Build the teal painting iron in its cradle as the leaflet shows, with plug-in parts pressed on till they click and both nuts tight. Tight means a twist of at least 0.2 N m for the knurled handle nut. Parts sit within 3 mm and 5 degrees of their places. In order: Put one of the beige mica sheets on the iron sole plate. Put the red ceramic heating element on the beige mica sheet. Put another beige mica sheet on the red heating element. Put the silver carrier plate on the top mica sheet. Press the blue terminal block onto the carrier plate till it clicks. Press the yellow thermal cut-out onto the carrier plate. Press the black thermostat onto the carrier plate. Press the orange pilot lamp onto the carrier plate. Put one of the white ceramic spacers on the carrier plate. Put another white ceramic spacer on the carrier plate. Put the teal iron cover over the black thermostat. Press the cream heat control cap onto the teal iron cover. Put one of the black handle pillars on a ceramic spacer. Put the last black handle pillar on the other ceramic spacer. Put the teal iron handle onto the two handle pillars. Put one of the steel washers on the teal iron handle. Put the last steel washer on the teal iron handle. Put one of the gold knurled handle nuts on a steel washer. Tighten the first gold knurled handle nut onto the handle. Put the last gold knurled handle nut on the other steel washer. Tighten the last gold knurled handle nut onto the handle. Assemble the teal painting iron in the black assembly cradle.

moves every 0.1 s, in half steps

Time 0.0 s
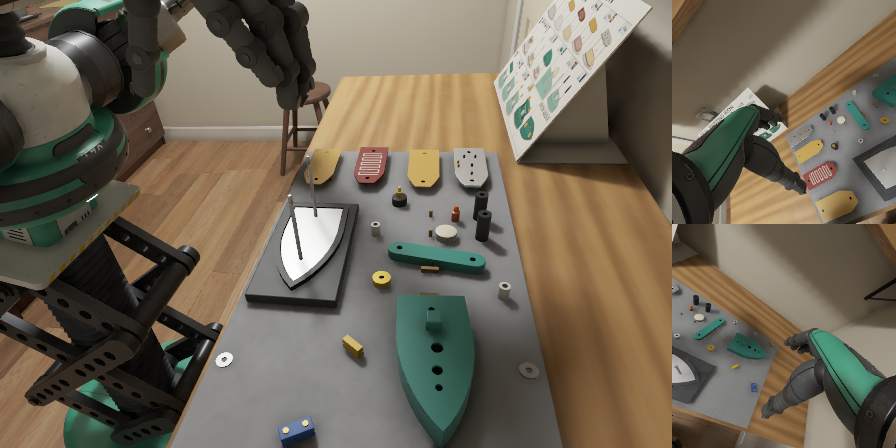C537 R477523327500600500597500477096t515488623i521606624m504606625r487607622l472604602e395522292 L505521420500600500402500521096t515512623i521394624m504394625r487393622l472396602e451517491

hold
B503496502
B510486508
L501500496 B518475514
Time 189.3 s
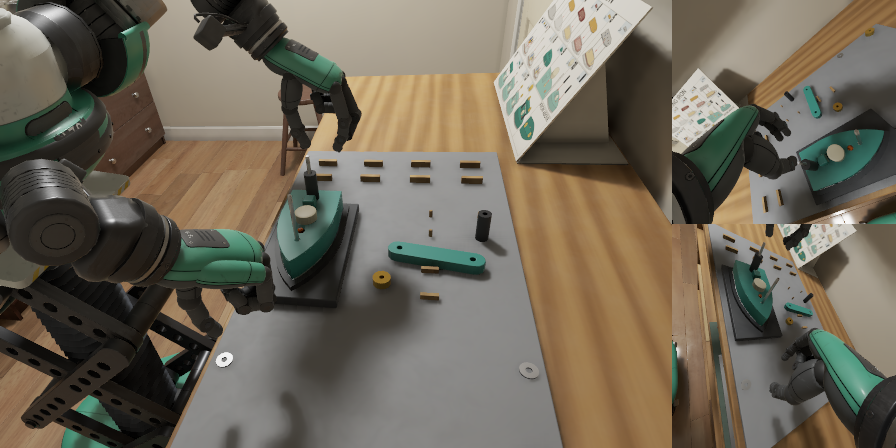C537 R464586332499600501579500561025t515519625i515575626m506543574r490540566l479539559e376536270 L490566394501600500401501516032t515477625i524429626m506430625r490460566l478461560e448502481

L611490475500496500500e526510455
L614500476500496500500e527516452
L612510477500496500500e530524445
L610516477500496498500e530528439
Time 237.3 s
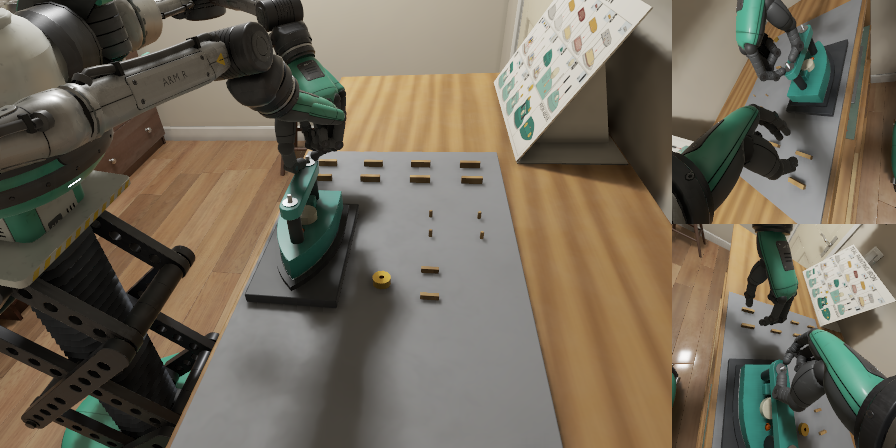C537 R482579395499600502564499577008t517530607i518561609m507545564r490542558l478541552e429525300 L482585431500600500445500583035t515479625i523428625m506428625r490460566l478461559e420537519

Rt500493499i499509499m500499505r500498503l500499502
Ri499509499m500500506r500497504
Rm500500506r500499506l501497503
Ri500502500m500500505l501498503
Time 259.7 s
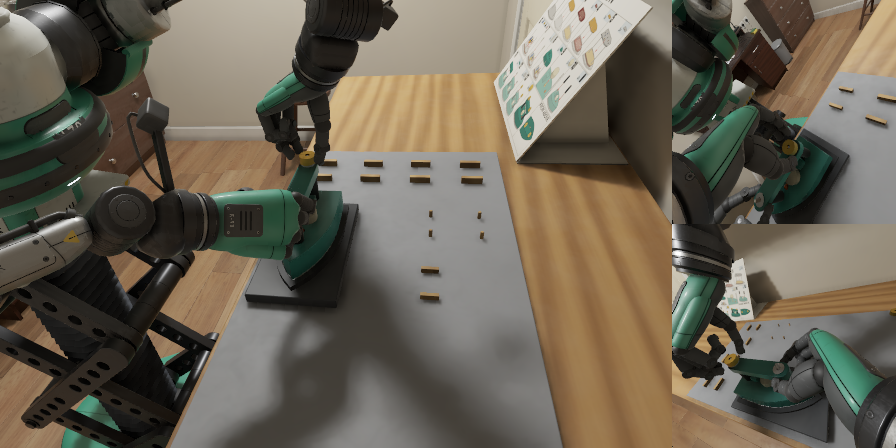C537 R476579369514557581599500483013t515527624i515564625m507545563r490543556l478542551e389540272 L481571396501600500584499445033t515477624i524429625m506429625r490459563l478460556e460514449

L500498502498386500500e499500562
L500498502498384500500r500500502l500500502
L499498502498384500500r500501501l500500502
L499498502498384500500e485524609
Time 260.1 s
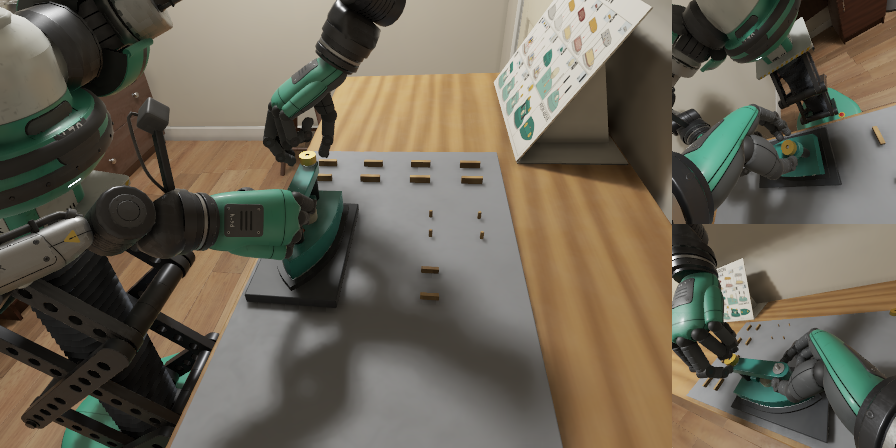C537 R476579369514557581599500483013t515527624i515564625m507545563r490543556l478542551e389540272 L481571396501600501597499524033t515477624i524429625m506429625r490459566l478461559e459515465

L499498502498386500500
L499500502498386500500
L498496500498384499500e449478595
Rt501520494i503482494 L496496501496386499500
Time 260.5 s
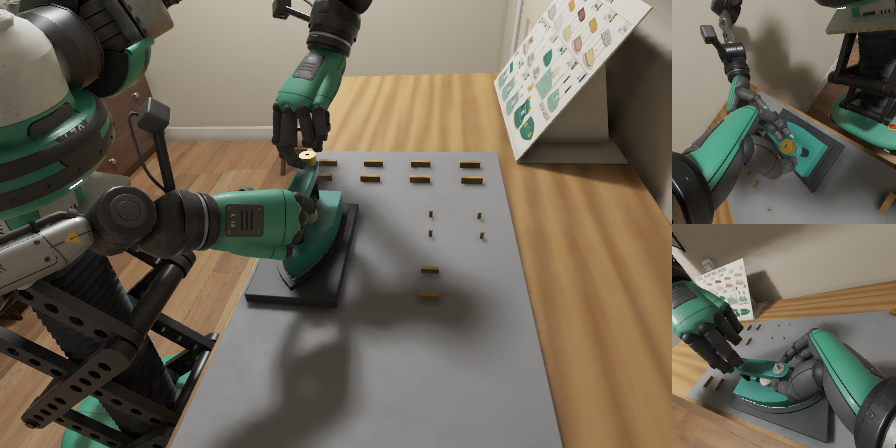C537 R476579369514557581599500483013t515527624i515564625m507545563r490543556l478542551e389540272 L481572396501600502549498587033t515477624i524429625m506429625r490460566l478461559e453516485

L496496501496388499500e441452562
L496500501498396499500
L498498499498406499500e447424511
L497498497498414499500
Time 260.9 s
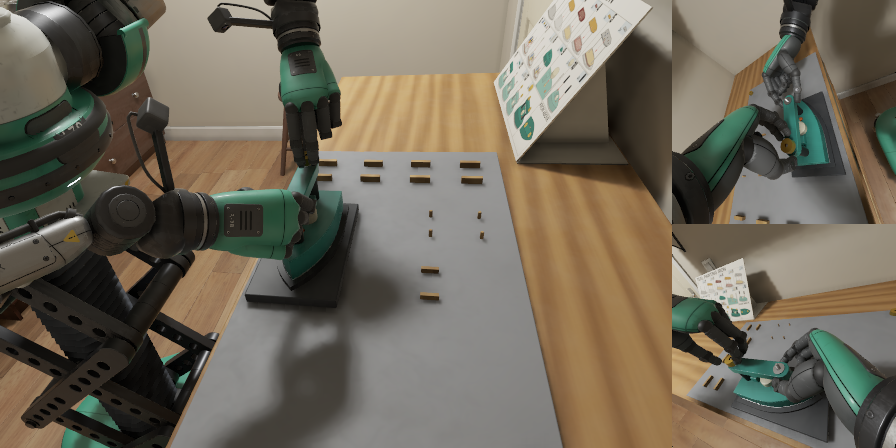C537 R476579369514557581599500483012t515527624i515564625m507545563r490543556l478542551e389540272 L481571396500600501476500597033t515477624i524429625m506430625r490460566l478461559e441504493

L496498499500420498500
L496498501500426498500
L498500500500428498500e466428444
R500500500 L498500500500424500500e494468458
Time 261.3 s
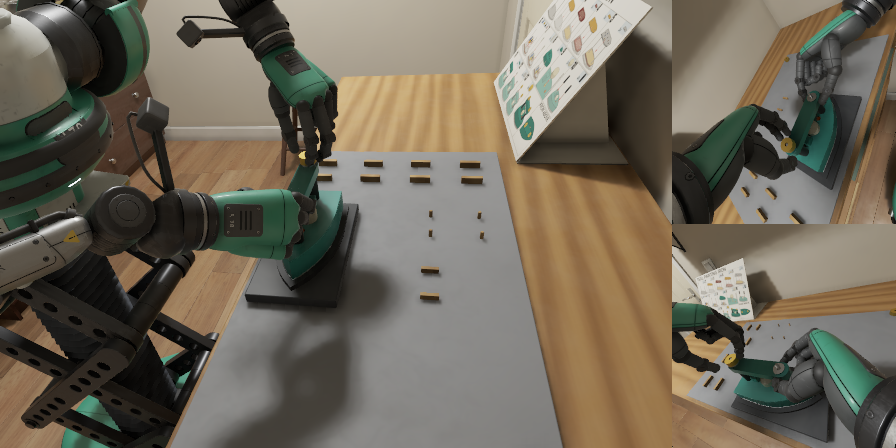C537 R476579369514557581599500483012t515527624i515564625m507545563r490543556l478542551e389540272 L480571396501600500429501570033t515477624i524429625m506430625r490460566l478461559e432486483

L500500498500414500500e521498466
L501500498500404500500e542516461
L501500498500394498500e559530447
L501498498500388498500e550518420
